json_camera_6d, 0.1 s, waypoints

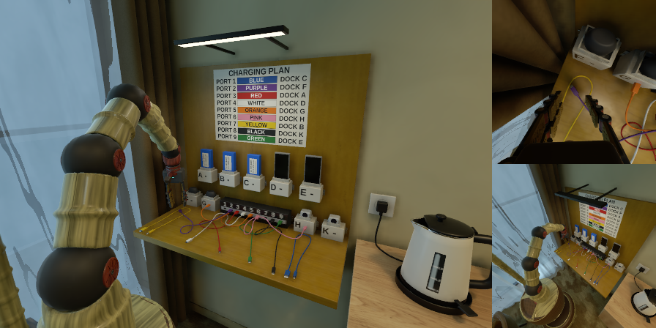R -336 188 1188, 1 92 40, 100 0 -2, 49. Base. Camera 552, 0 -97 -26
{"arm": {"position": [-0.336, 0.188, 1.188], "rotation": [0.020, -0.400, 0.916, 1.000, 0.003, -0.021], "gripper": 0.049}, "base": [0.000, 0.000, 0.000]}

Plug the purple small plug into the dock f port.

{"arm": {"position": [-0.336, 0.187, 1.188], "rotation": [0.033, -0.403, 0.915, 0.999, 0.007, -0.033], "gripper": 0.022}, "base": [0.000, -0.001, 0.000]}
